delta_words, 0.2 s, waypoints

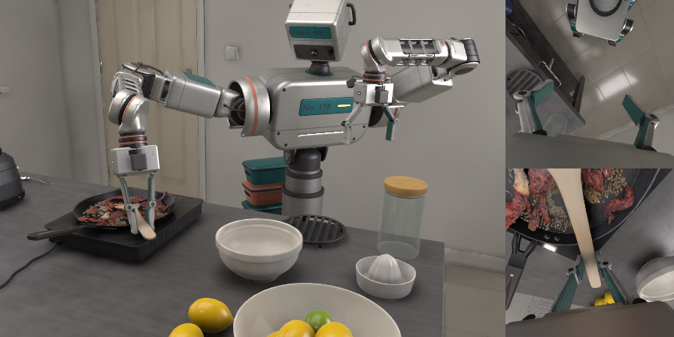R -246 451 1008, 12 96 -26, 91 0 42, 24. L 352 339 1382, 0 100 0, 92 0 40, 144. Camera 1387, 1 29 96, 100 -2 0

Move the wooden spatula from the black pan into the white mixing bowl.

R up 2 close 24 L right 0
